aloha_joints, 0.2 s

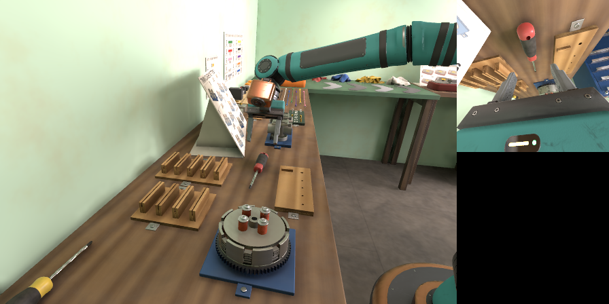R joints 12 8 96 32 88 -114, 708 -20 85, -7 56 -83, -99 -12 0, 70. Camera 532 744 371, 32 -86 -39, -93 -36 1
[0.215, 0.147, 1.671, 0.560, 1.543, -1.982, 0.64]

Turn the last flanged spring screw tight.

[0.215, 0.141, 1.623, 0.561, 1.591, -1.954, 0.64]
